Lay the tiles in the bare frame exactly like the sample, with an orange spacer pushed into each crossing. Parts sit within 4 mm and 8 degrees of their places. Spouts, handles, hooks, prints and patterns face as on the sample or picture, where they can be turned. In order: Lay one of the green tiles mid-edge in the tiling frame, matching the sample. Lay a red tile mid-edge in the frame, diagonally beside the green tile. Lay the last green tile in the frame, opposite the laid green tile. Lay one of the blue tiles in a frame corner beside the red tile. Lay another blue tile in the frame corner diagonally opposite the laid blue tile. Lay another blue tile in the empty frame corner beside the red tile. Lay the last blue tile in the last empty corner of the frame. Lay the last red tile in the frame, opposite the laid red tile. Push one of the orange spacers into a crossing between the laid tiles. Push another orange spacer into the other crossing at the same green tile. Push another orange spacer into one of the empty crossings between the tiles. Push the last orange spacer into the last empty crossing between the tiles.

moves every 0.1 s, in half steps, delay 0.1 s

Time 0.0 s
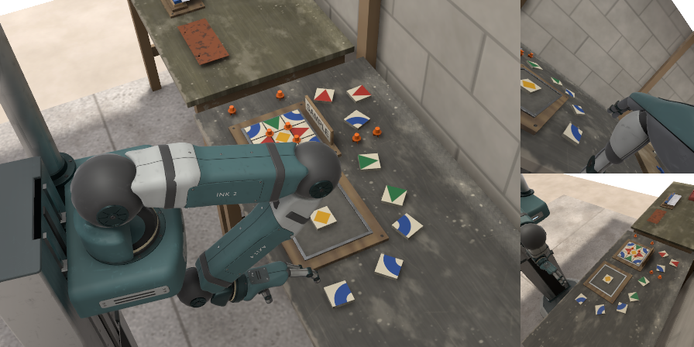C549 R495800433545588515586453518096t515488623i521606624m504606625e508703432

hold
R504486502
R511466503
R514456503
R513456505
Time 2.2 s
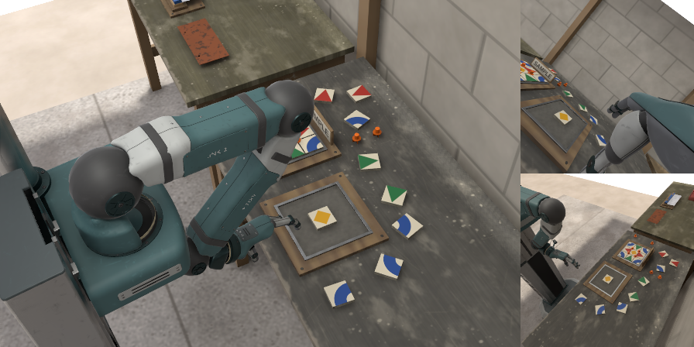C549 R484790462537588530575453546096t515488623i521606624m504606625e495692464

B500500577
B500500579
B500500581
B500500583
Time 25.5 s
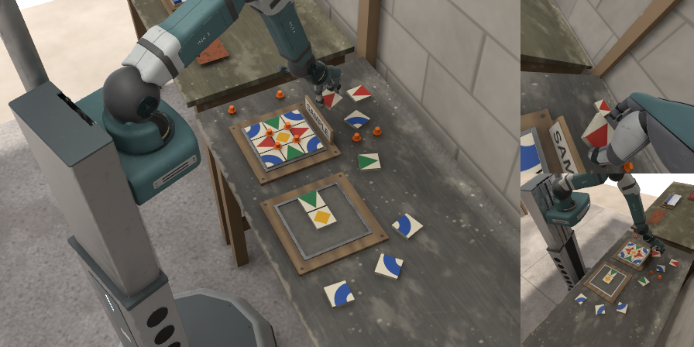C549 R529810594507600499569496572034t516513624i515579625m506545563e481679546

R508502392497512495500
R508512392497512495500
R510514392496512493500
R510514390496514493500
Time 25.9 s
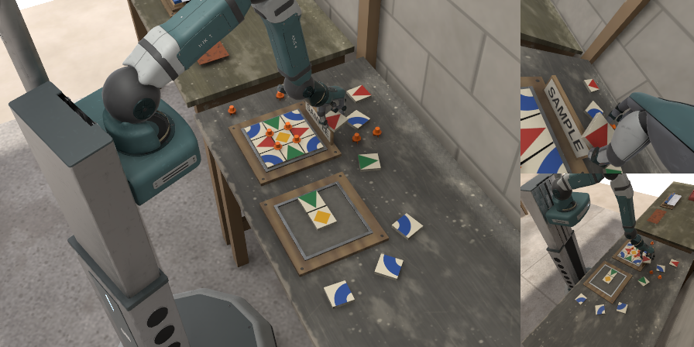C549 R531811568512599497576493565034t516513624i515579625m506545563e488675534

R509528394497514495500
R509544400497514495500
R508538398497516495500
R507522395497518495500
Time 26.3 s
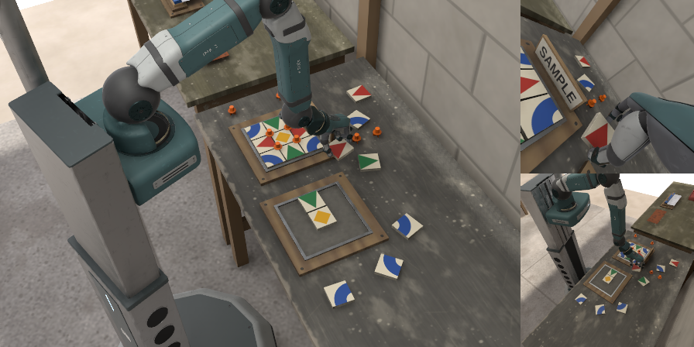C549 R533817546516599493582491557034t516513624i515579625m506545563e495681525

R508508390496518493500
R507500388494518493500t499511499
R508496392495518495500
R509498400495518495500
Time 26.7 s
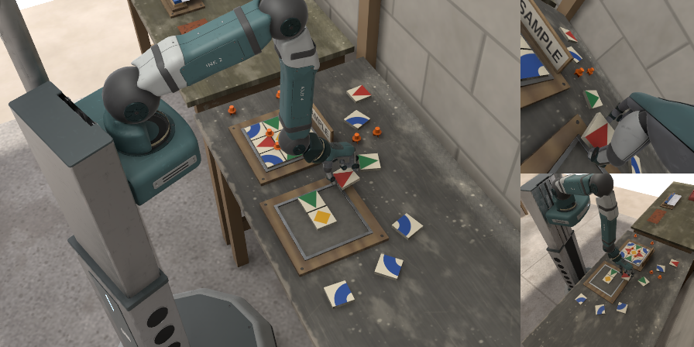C549 R534819526519598489588489547034t515513624i515579625m506545563e500682514

R505508426497514497500
R503518456498508499500
R503514481
hold
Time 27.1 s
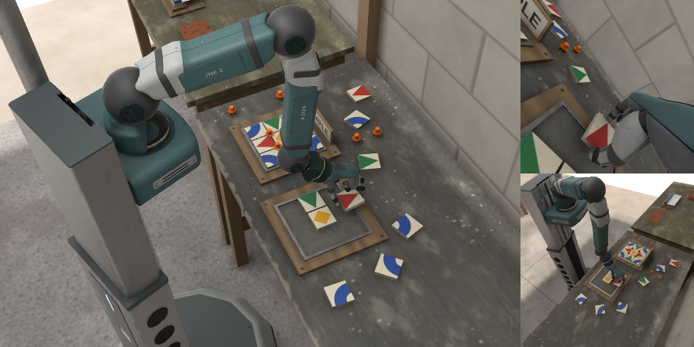C549 R535821510519597484592488538034t514513624i515579625m506545563e503685504

R499500498
R499500498
hold
hold
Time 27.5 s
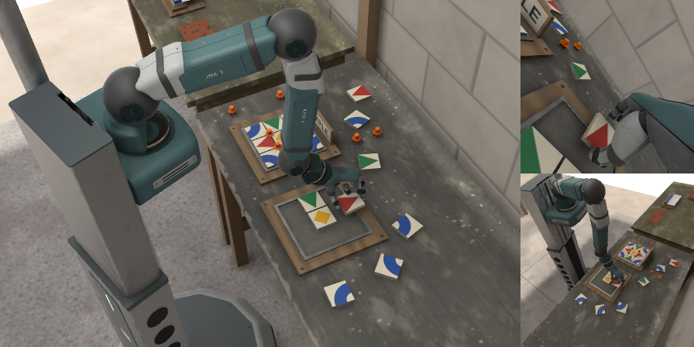C549 R535821509520597484592488538034t514513624i515579625m506545563e503685504

R500512500502502499500
R500524500504504499500
R500524500
R500516500
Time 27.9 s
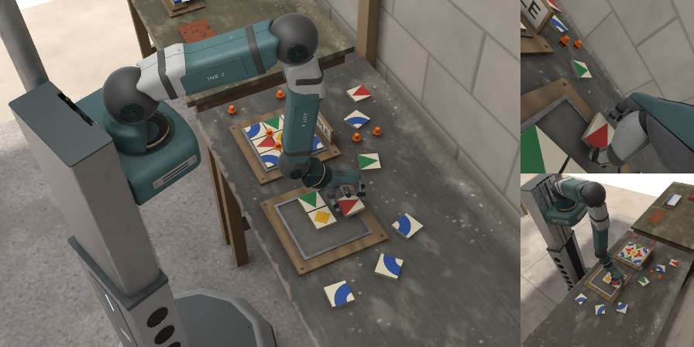C549 R536825509520597485592487536034t514513624i515579625m506545563e504689504

R498510501
Rt501509499i500492499
Rt500503500i500497500
R500500500t500499500i500501500
Rt500496500i500503500
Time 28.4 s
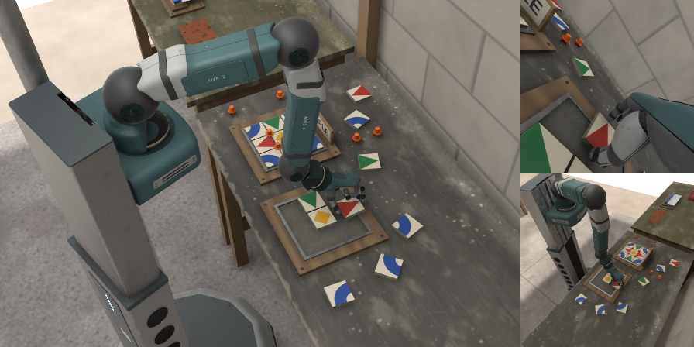C549 R535826509520597485592487536034t514513624i515580625m506545563e504690504

Rt500494500i500504500
R502496501498500509500
R502494501496498518500
R505494503495498526500t501499500m500499503
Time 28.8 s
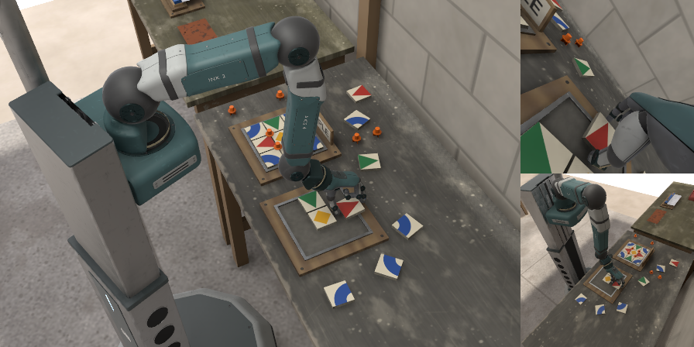C549 R536826509515598485593491536041t514508624i515584626m506545563e503687504

R504494501494498531500m500499507
R498494499496498522500m500498507
R488496495497500511500m500500506
R481500493m500500504
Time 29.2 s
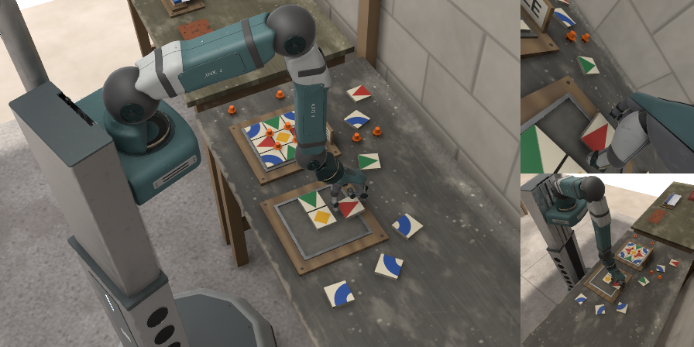C549 R535825509499598481592509538041t515508624i515585626m506543570e502682503

R480500493499500502500
R481500493
R486500493
R491502496
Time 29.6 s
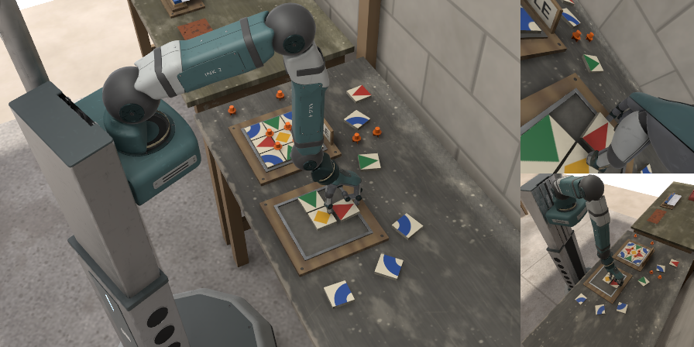C549 R531825508497598480592510538041t515508624i515585625m506543573e502682503

hold
Rm500500501
hold
R502496499t500499500i500502500
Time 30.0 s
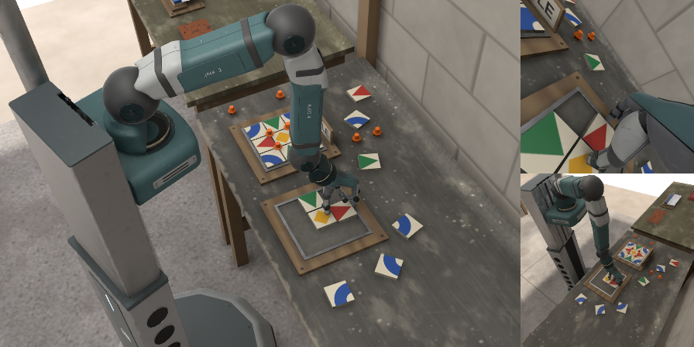C549 R530825507497598480592511538041t515508624i515585625m506543573e502682503

R502478501
R506462507502502499500
R521466532514514496500t500499500
R538478558528528495500
